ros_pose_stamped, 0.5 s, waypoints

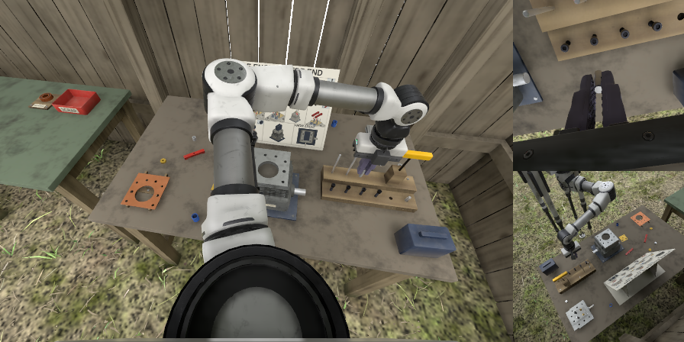R 624 -309 175, 0 -1 -100, -16 -99 1, 8. Base. Head 0 54. Camera 243 0 694, 59 0 -81, 0 -100 0
pose: {position: {x: 0.6235, y: -0.3089, z: 0.1750}, orientation: {x: 0.997, y: -0.078, z: -0.001, w: 0.003}}
gripper: {position: 0.0085}
base: {forward: 0.0000, left: 0.0000, turn_left: 0.000}
head: {pan: 0.000, tilt: 0.944}

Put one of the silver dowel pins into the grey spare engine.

pose: {position: {x: 0.6339, y: -0.1329, z: 0.1885}, orientation: {x: 0.997, y: -0.079, z: -0.003, w: 0.001}}
gripper: {position: 0.0058}
base: {forward: -0.0001, left: 0.0003, turn_left: 0.000}
